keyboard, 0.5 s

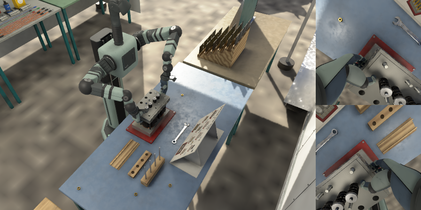R -111 1238 1051, 46 50 73, -29 86 -41, 44, tips 12 25 102, 18 81 104, 3 81 105, -11 82 102. L -1 1237 1225, -49 51 -71, -25 -86 -44, 43, tips 12 -26 102, 18 -81 104, 3 -81 105, -11 -82 102. Base. Camera 1428, -1 74 68, 100 1 0

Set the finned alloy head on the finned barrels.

R> z24 thumb 1 -21 2 index 0 6 0 middle 0 8 0 ring 0 8 0 L> z24 thumb 1 21 2 index -1 -7 0 middle 0 -8 0 ring 0 -8 0
